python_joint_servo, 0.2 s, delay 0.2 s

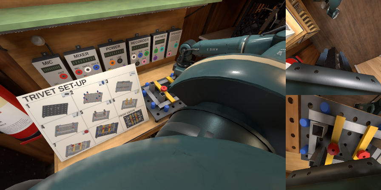R joints 75 108 -95 104 -90 70 168, 255 -570 104, 0 0 -100, -14 99 0, 44. L joints 57 89 -49 142 -85 94 80, 271 309 217, 1 -1 -100, -45 89 -1, 36. Torso joints 463. Base. Head -49 48. Camera 81 -59 549, 44 -50 -74, -75 -66 0
right.servo_j([1.302, 1.881, -1.659, 1.813, -1.574, 1.219, 2.929])
right.gripper.move(0.044)
left.servo_j([0.995, 1.551, -0.864, 2.482, -1.478, 1.647, 1.395])
left.gripper.move(0.036)
torso.move(0.463)
base.move(0.000, 0.000, 0.000)
head.move(-0.850, 0.840)

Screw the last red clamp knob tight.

right.servo_j([1.307, 1.882, -1.661, 1.815, -1.576, 1.222, 2.289])
